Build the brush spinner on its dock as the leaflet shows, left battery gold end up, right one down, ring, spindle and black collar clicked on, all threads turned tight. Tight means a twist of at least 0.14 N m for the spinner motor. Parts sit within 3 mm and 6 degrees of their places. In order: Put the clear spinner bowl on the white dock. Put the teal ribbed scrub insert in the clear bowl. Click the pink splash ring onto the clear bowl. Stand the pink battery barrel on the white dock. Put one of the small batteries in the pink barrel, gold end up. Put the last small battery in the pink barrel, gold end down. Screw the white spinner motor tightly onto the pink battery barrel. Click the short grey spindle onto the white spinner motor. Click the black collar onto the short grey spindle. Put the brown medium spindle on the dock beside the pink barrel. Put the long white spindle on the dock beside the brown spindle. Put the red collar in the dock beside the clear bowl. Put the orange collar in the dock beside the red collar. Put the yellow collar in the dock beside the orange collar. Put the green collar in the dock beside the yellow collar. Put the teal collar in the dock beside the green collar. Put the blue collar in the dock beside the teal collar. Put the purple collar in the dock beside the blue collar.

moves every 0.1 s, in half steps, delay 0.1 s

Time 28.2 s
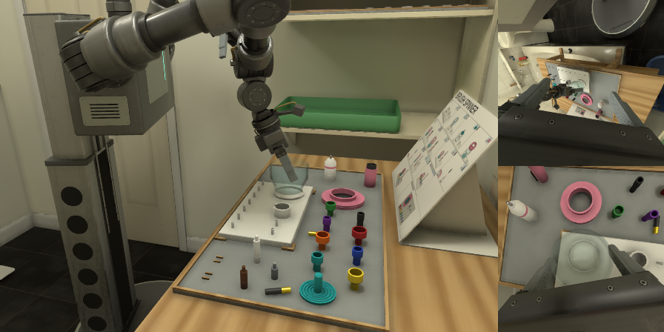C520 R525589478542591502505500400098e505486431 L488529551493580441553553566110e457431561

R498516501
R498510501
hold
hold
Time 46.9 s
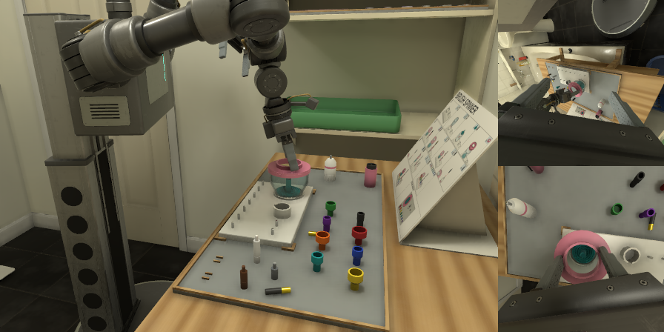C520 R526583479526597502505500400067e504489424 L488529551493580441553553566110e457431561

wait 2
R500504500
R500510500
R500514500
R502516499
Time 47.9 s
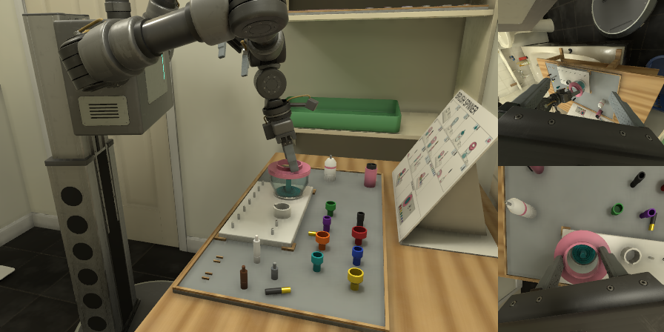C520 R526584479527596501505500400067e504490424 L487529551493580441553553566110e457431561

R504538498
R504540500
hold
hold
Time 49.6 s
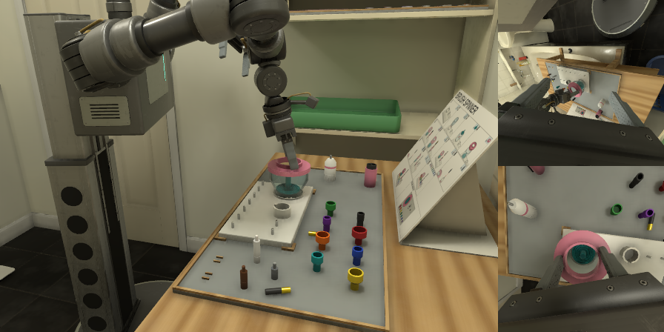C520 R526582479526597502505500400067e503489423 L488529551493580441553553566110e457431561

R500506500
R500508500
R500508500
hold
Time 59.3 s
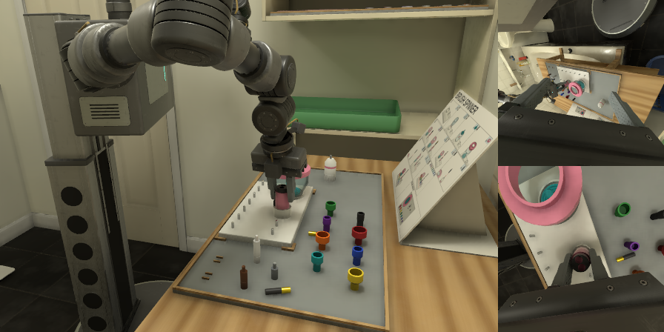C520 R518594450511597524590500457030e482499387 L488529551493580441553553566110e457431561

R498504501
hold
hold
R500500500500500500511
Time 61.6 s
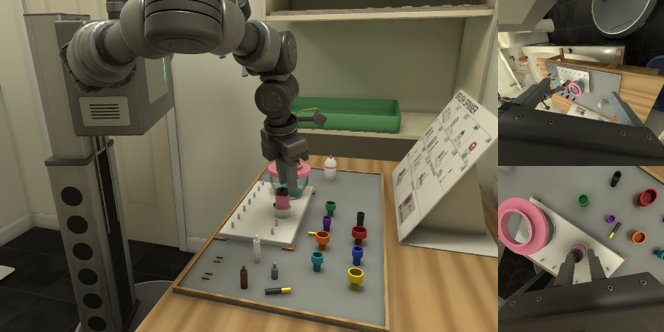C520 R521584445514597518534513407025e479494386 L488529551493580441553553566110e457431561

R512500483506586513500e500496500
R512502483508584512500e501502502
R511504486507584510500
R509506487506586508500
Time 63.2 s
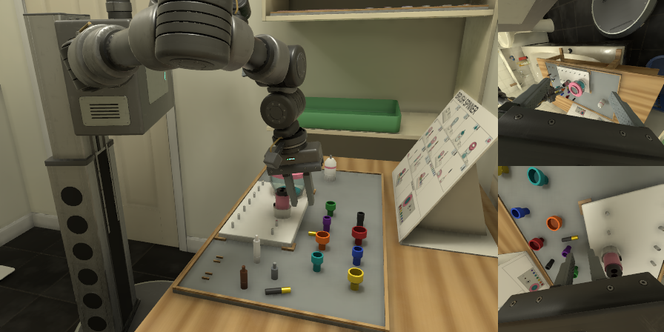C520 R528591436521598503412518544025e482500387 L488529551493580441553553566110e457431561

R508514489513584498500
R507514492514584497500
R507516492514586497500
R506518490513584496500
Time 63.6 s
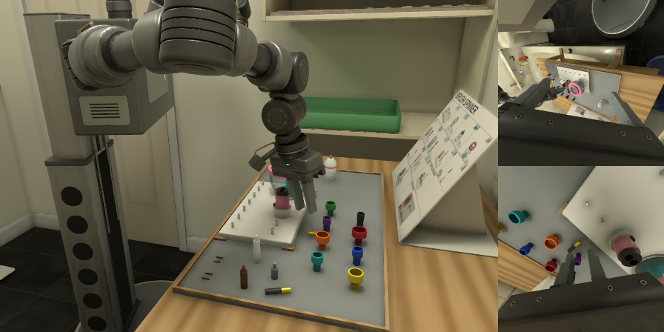C520 R529594434523597499450512586025e483503387 L488529551493580441553553566110e458431561

R505518493513584496500e506510504
R504518494515580495500
R503518496513572496500
R501518497511560495500
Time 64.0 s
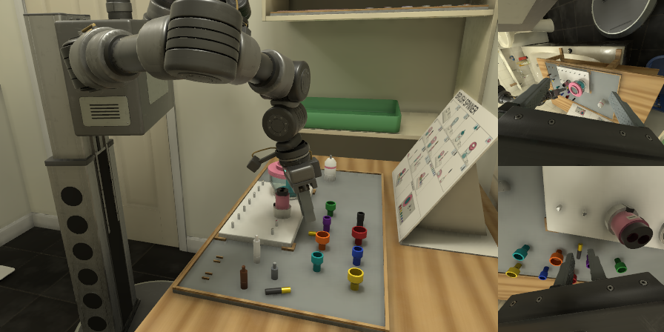C520 R530598432524597495502504600025e485506388 L488529551493580441553553566110e457431561

R500518500507544496500
R497518499505528497500
R500516500
R500512500
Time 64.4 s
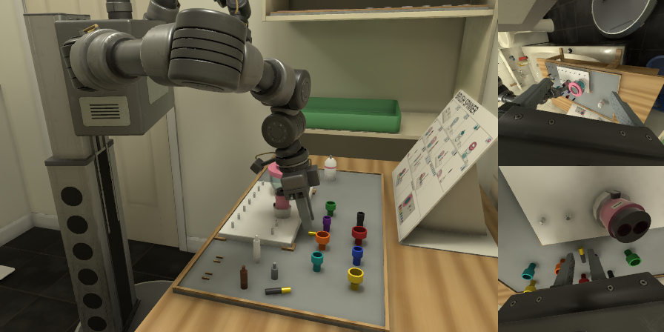C520 R530601432525597494524500597025e486509389 L488529551493580441553553566110e457431561

R500506500500500500500
hold
hold
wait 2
R500512500
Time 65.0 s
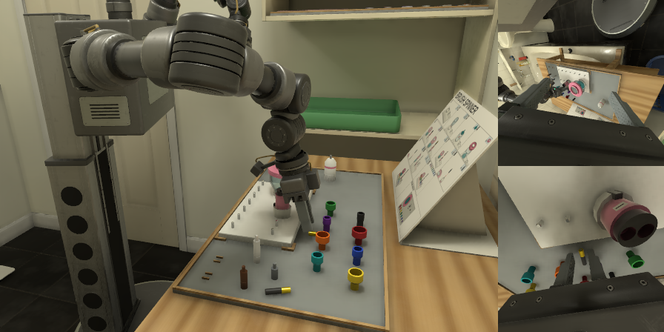C520 R530602432525597494524500597025e486509389 L488529551493580441553553566110e457431561

R500522500
R500528500500502500500
R500522500
R498512501
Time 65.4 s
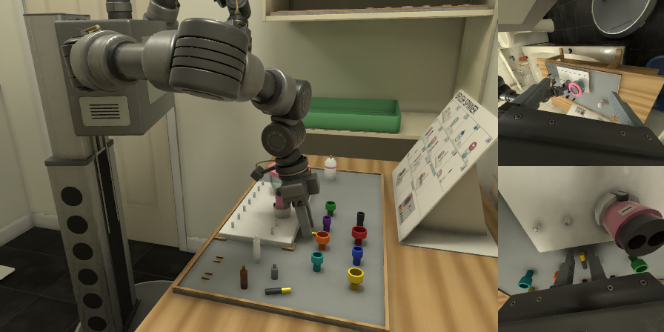C520 R531606432525597493525500597025e486512389 L488529551493580441553553566110e457431561

R498504501
hold
R500502500500500500482
hold
hold
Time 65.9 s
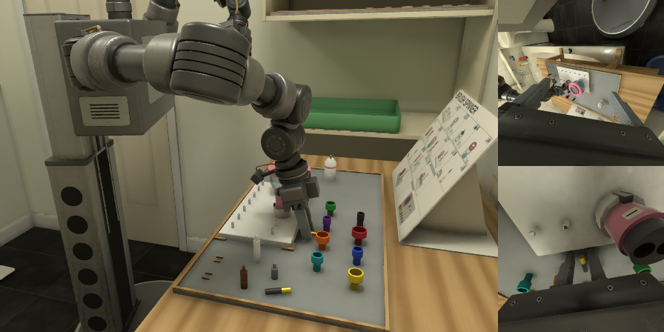C520 R530607432525597493525500597025e486513389 L488529551493580441553553566110e457431561

hold
hold
hold
hold
R500502500500498500497
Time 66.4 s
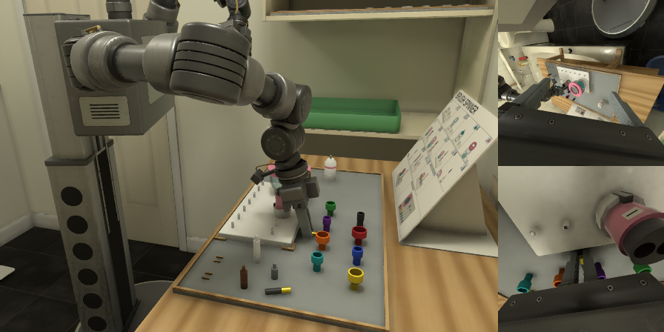C520 R530607432525597493525500597009e486513389 L488529551493580441553553566110e457431561

hold
R500502500500500500500
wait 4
R498492501503502501500
R499480503507504505500e492484493
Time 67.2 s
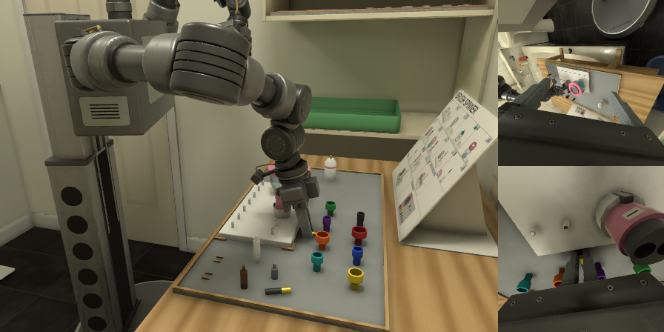C520 R530607432525597494525500597009e486512389 L488529551493580441553553566110e457431561

R498458505517508512500e485470487
R493442508528516520500
R486432512540524531500
R481426516549530540500
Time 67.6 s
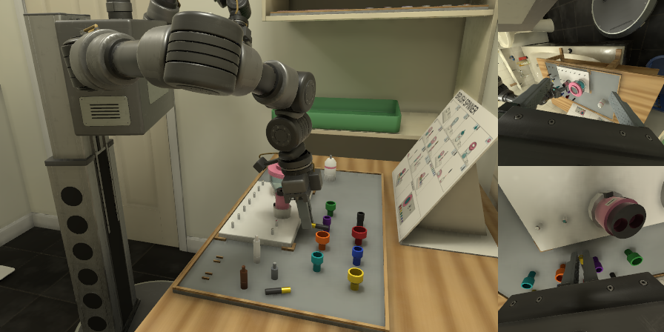C520 R529598433516599505533490594009e482507385 L488529551493580441553553566110e457431561

R478424518554532549500
R474424520555534555500
R470422521551532562500
R466422521548530565500
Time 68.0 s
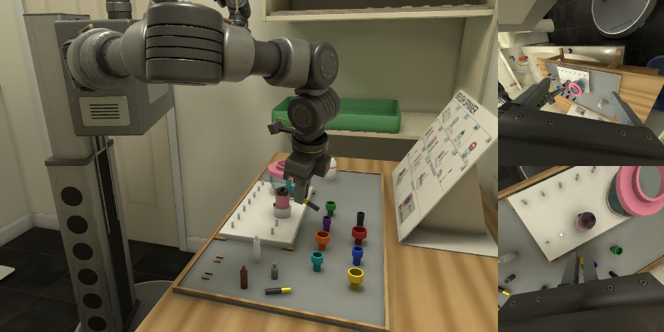C520 R525584437488591539558475577009e479506383 L488529551493580441553553566110e457431561

R461428524543528568500e521488521
R454440525538524568500e522490522
R453458523533518562500
R457480521526512552500
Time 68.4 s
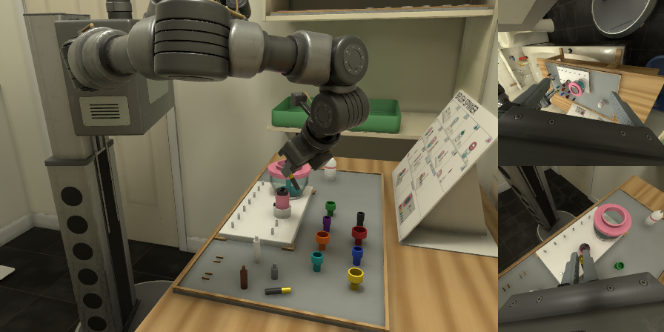C520 R517570441462565566580487559009e482505386 L488529551493580441553553566110e457431561

R468504516518508536500
R480518510510504524500
R491520504
R496516502
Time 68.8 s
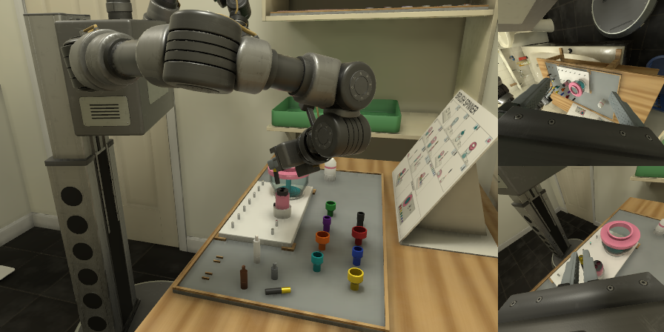C520 R512571444453548574584500554009e485510388 L488529551493580441553553566110e457431561

hold
R500504500500500500500
hold
R500500500
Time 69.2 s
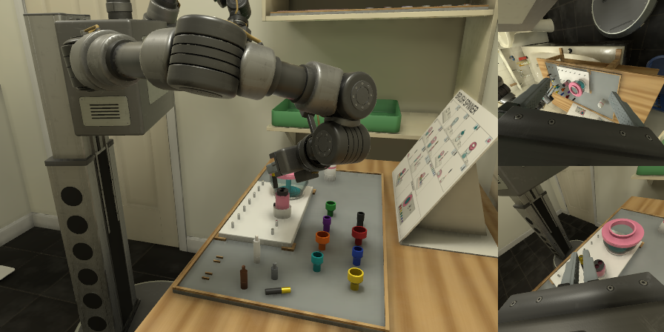C520 R511572444452547574584500554009e486510389 L488529551493580441553553566110e457431561

hold
hold
R507500514
R515500530
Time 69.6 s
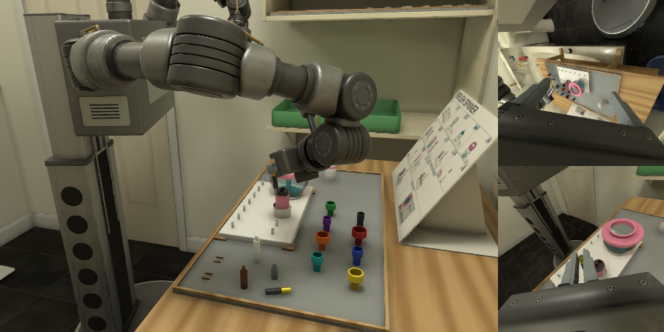C520 R512572444452547574584500554009e486510389 L488529551493580441553553566110e457431561

R522502540
R522502540
R517504530
R512506519
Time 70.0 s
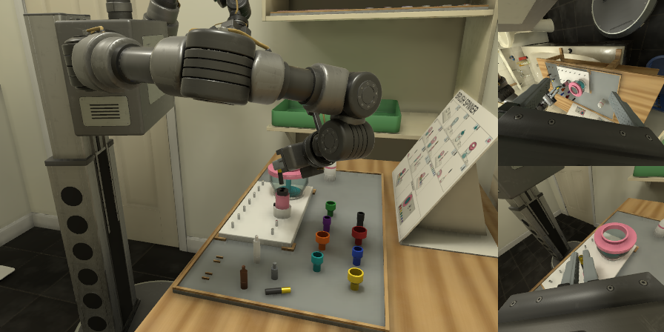C520 R516573452452547574584500554009e489515393 L488529551493580441553553566110e457431561

R504508509
R502510504
R501512502
R500512500
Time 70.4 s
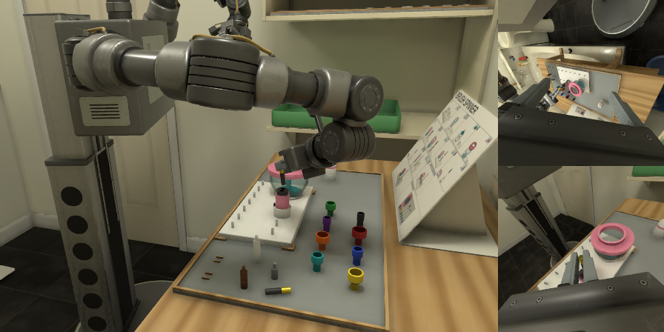C520 R517575453452547574584500554009e490517394 L488529551493580441553553566110e457431561

R498512501
R498512501
R498508501504500503500
R500504500510500506500
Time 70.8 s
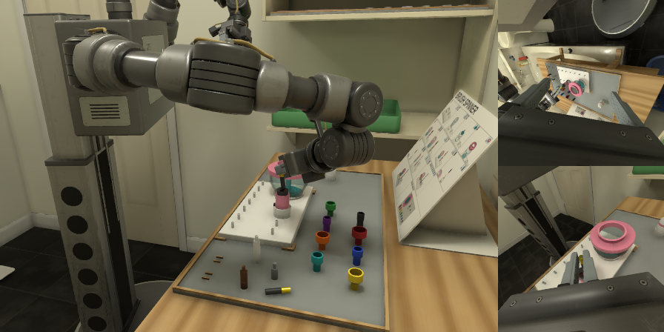C520 R516577453452547574584500554009e491518394 L488529551493580441553553566110e457431561

R501500497516500510500e521490525
R504500496520500513500
R505500493522500513500e533482544
R507500492520500513500
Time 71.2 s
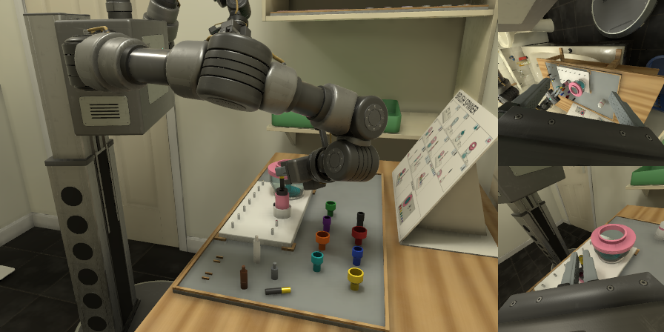C520 R517577452449533579584500554009e496516401 L488529551493580441553553566110e457431561

R503502492513500509500
R502504495
R499506498
hold
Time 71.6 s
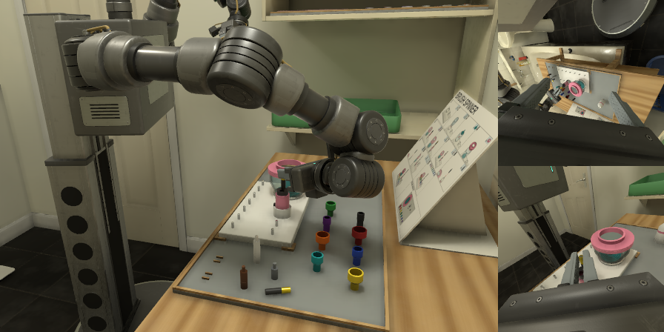C520 R518578451448526581584500554009e498515405 L488529551493580441553553566110e457431561

hold
hold
R500512500
R500526500
R500534500
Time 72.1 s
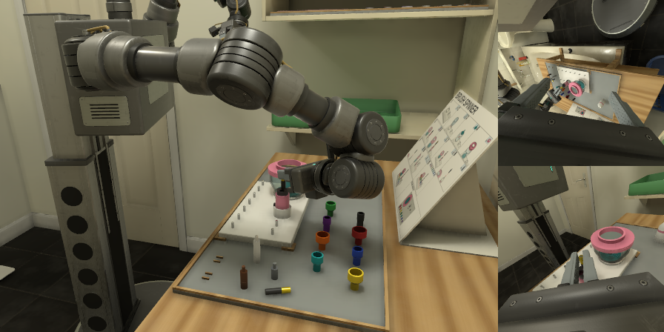C520 R517579451448526581584500554009e499517405 L488529551493580441553553566110e457431561

R500532500
R500520500
R500508500500500500508
hold
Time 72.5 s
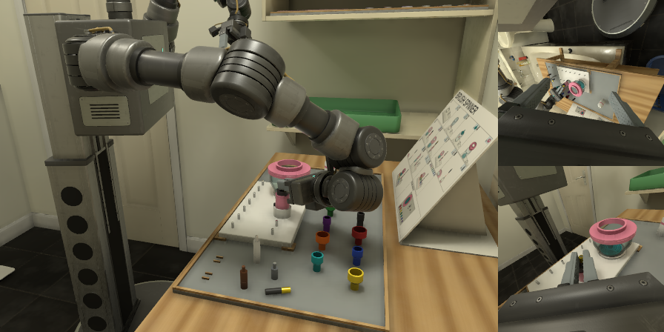C520 R518585451448526581584500554009e499520407 L488529551493580441553553566110e457431561

hold
hold
hold
hold
R501494493500500496500
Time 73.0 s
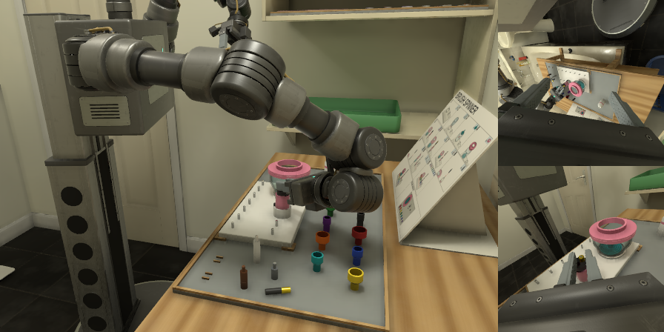C520 R518585451448526581584500554017e500520407 L488529551493580441553553566110e457431561

R500488482499500489500
R503486461496500478500
R505490442492500462500
R508498422488498444500
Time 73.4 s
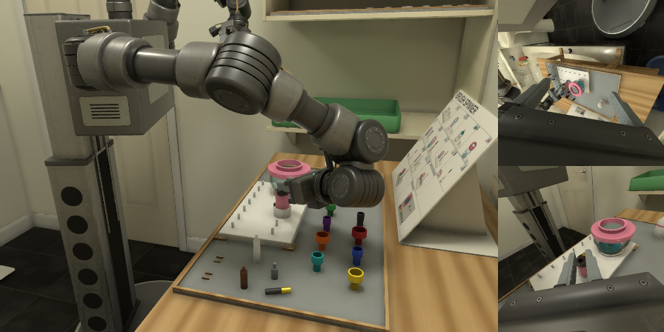C520 R518583445452535580583489554017e496516400 L488529551493580441553553566110e457431561

R510506408484494432500
R507512403479488426500
R505516402473484424500
R498516407471480423500
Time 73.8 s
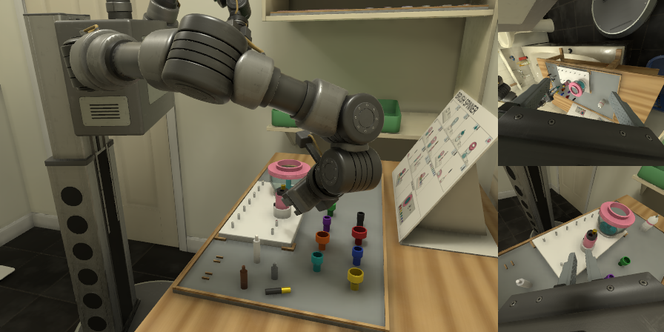C520 R520585426471564571566460563017e480509384 L488529551493580441553553566110e457431561

R493518410467478425500
R486520413462474429500
R481522413458472434500
R473524415455468437500
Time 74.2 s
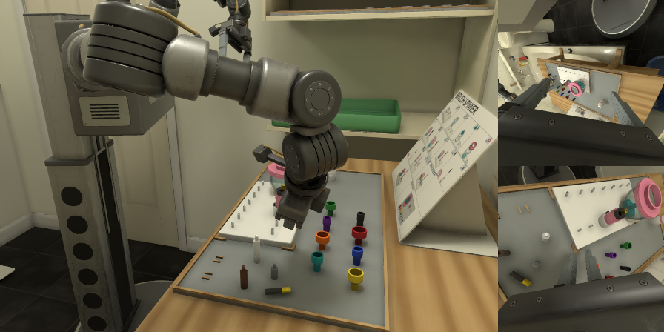C520 R518589409498586551531453582017e459506370 L488529551493580441553553566110e457431561

R467526416453466441500
R460526415449466447500
R459526418447468453500
R463528427452472462500
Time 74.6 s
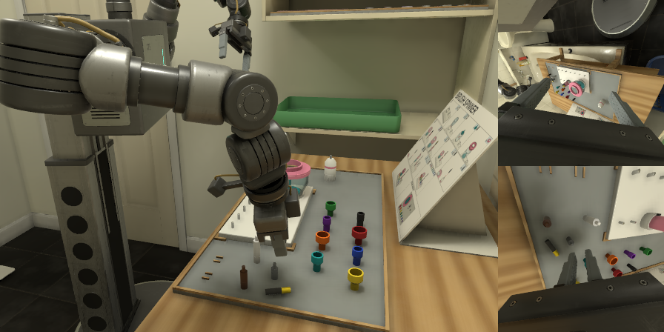C520 R511594392524594523496477597017e436512362 L488529551493580441553553566110e457431561

R471530443459478471500
R485532465473486482500
R494530483484492490500
R499522494
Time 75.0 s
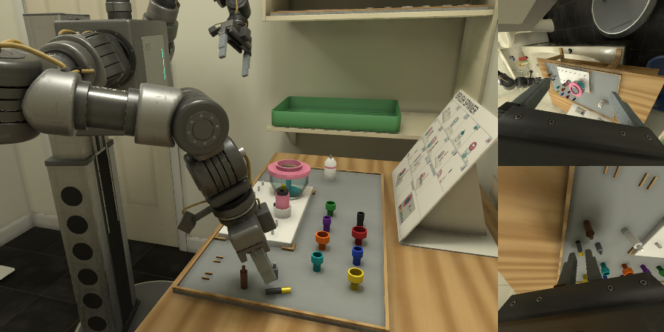C520 R507600384537593507483499599017e426517361 L488529551493580441553553566110e457431561

R499514498
R500506500
hold
hold
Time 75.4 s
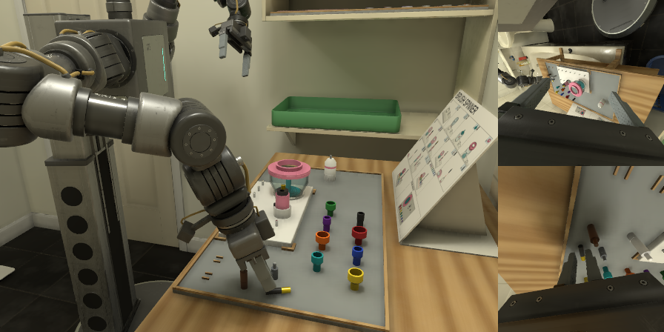C520 R507601384537593507483500599017e426517361 L488529551493580441553553566110e457431561

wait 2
R499512503500504500500
R499522503500510500500
R498528501
R500522500
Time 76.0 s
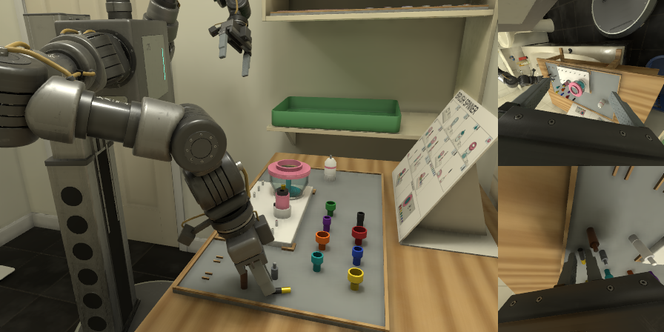C520 R507605384537593505487500599017e427517361 L488529551493580441553553566110e457431561

R500514500
hold
hold
R500502500500500500490
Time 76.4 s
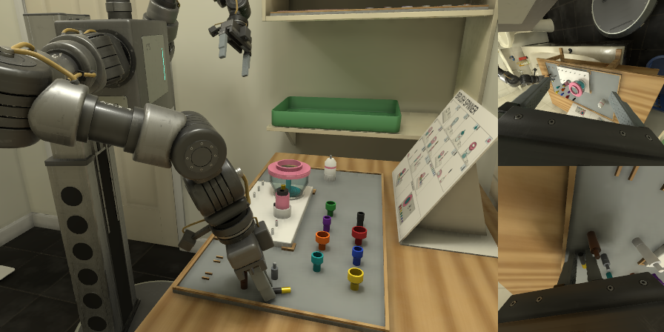C520 R507606384537593505487500599017e428517361 L487529551493580441553553566110e457431561

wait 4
R501502502500500500497
hold
hold
R500494500500496500500
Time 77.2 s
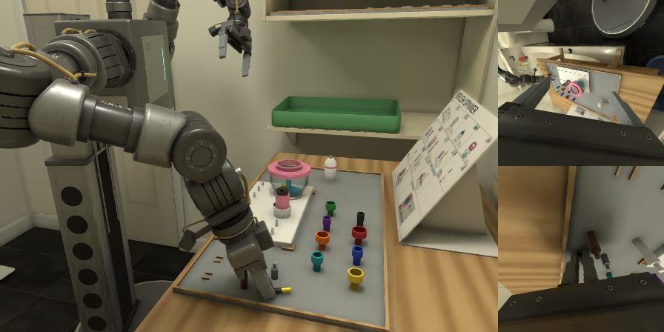C520 R507606384537593505487500599009e428517361 L488529551493580441553553566110e457431561

R500482500497492499500
R501462502496478496500
R501448506493464495500
R500442513487446493500
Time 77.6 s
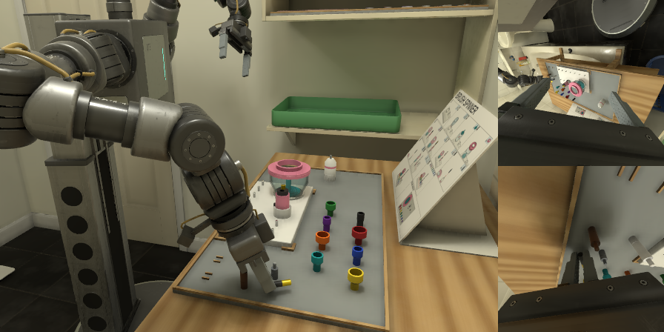C520 R507600385539592507474503597009e425517361 L488529551493580441553553566110e457431561

R500442522483432488500
R501448533481424485500
R502452544480420483500
R502456548479420481500
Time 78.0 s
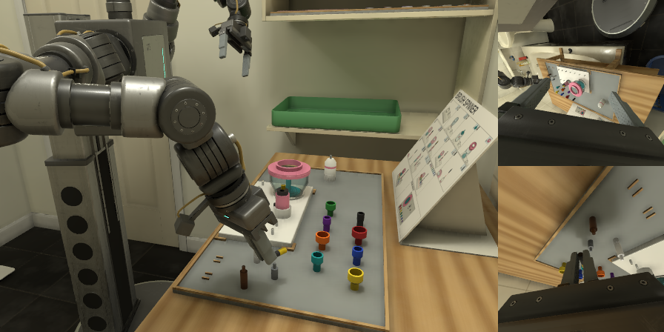C520 R507590390541590516433518572009e421518360 L488529551493580441553553566110e457431561

R502462548479422479500
R502464548477422476500
R502466548478422473500
R502466548477422471500
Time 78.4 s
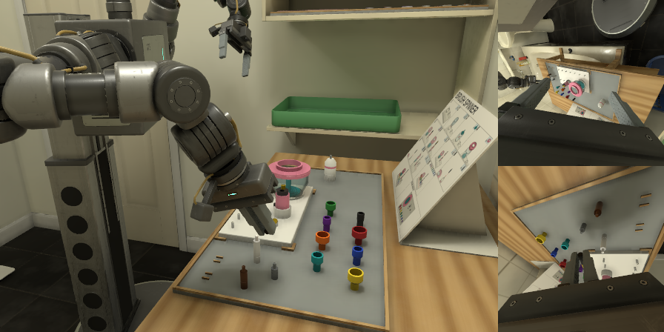C520 R507582400544586525411539525009e419518360 L488529551493580441553553566110e457431561

R503466546476424470500
R501468547475424468500
R501470547474426466500
R502472548476426465500
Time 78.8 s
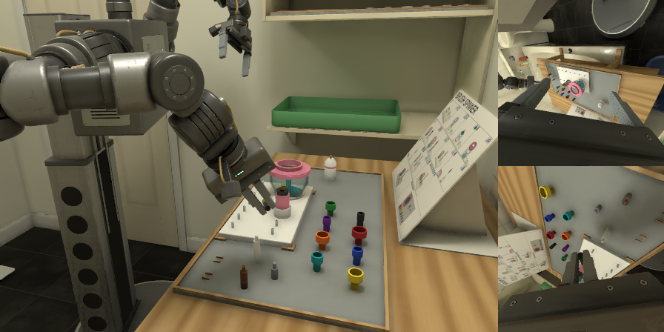C520 R507576409547581535422556473009e418518360 L488529551493580441553553566110e457431561

R503474550475428463500
R501476551474430462500
R500480554472430458500
R500482554473430455500
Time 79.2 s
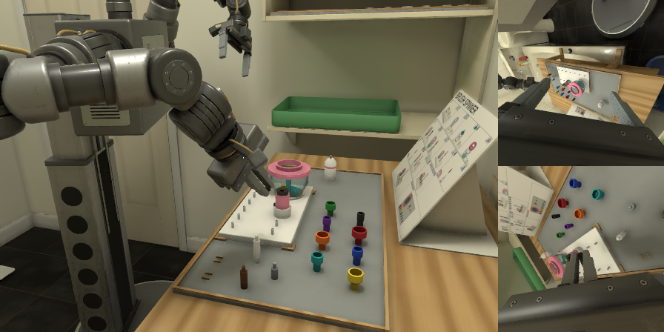C520 R507572419548576544462563433009e419517360 L488529551493580441553553566110e457431561

R501484555475432454500
R501488555474434453500
R501492560473436451500
R502494562472438449500
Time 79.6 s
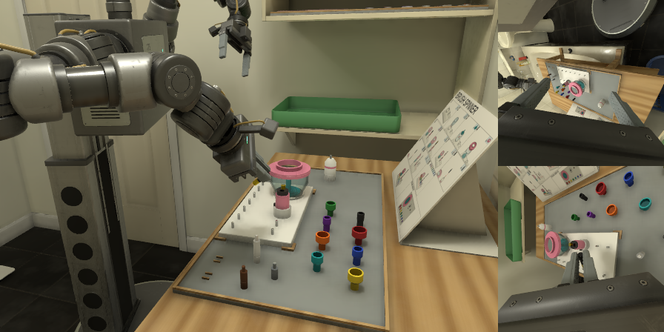C520 R508569430549569553516553417009e420517360 L488529551493580441553553566110e457431561

R501494564471438447500
R501496564471442447500
R501498564474446448500
R500504558477452453500
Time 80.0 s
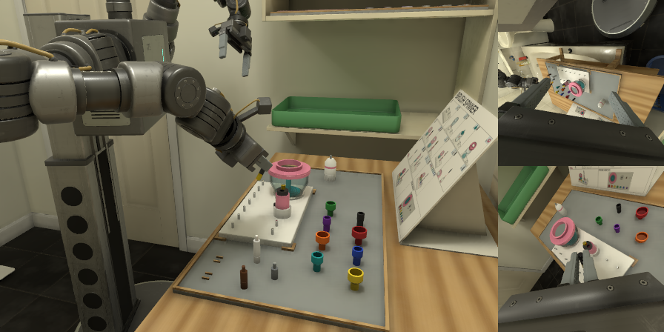C520 R508569443550562560562523425009e426516361 L488529551493580441553553566110e457431561

R500510545481460458500
R500520527488472470500
R499522512494484483500
R499518503496494493500e506498499
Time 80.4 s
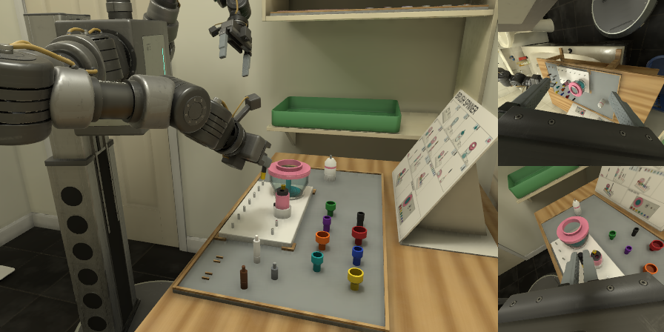C520 R508572449550557565579501439009e429517361 L488529551493580441553553566110e457431561

R498514501e504498498
Re504498498
R500504500500500500500
hold
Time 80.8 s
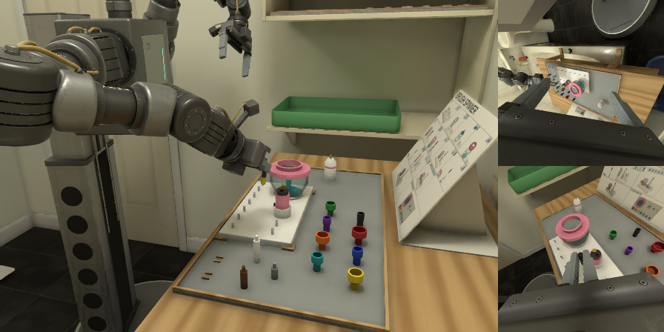C520 R508574449550557565580500439009e430517361 L488529551493580441553553566110e458431561

hold
hold
R516500501
R534500501
R546500502
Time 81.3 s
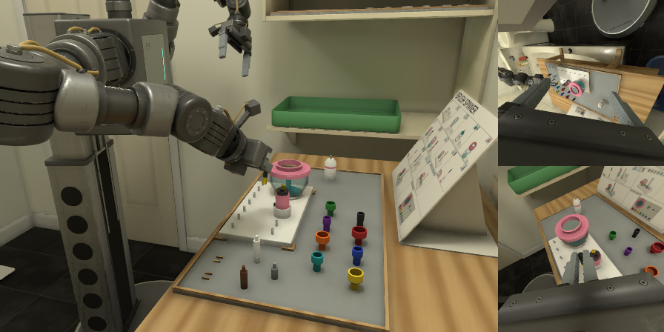C520 R511574449550557565580500439009e433516362 L487529551493580441553553566110e458431561

R546502502e545486509 Le500502500
R535504503
R522506500
R509510500
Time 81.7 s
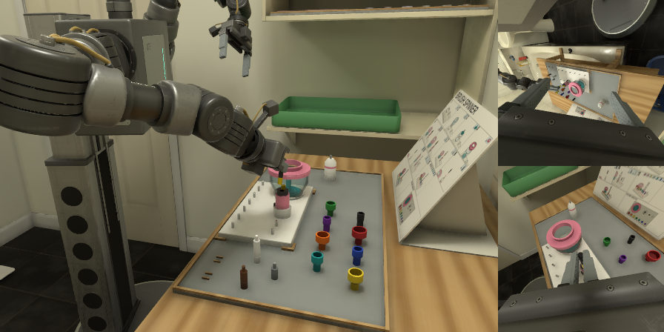C520 R518574450550557565580500440009e440514363 L488529551493580441553553566110e458431561

R502512499
R500512500
R500512500
R501512502
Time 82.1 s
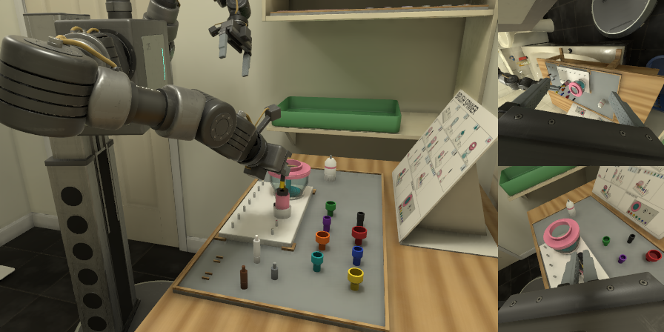C520 R518577449550557565580500439009e441515363 L488529551493580441553553566110e458431561

R501510502
R500506500504500498500
R500502500508500494500
R496500497514500488500
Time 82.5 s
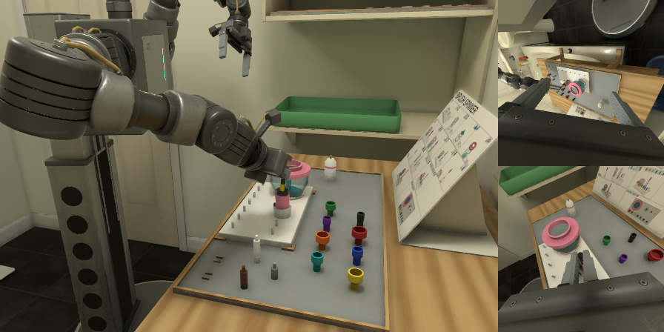C520 R518578449550555566580500440009e441516363 L488529551493580441553553566110e458431561

R496500496519500484500
R494502492521500485500
R494502492521500485500
R496504496513500489500
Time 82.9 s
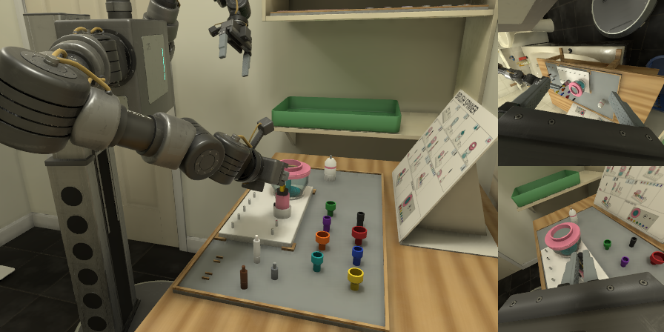C520 R517578448555541573580500440009e436520362 L488529551493580441553553566110e458431561

R497506499
R500504500
hold
hold
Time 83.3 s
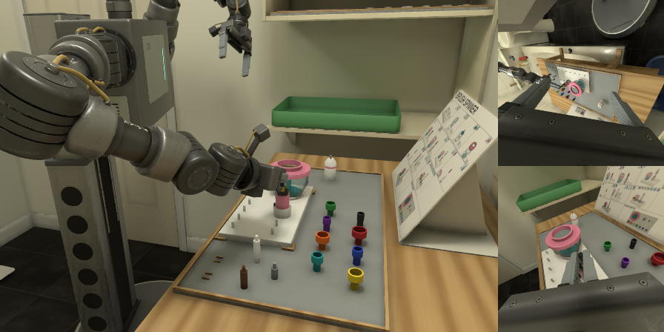C520 R517579448556538574580500440009e436520362 L488529551493580441553553566110e458431561

hold
R500510500
R500522500
R498528501
R501526502
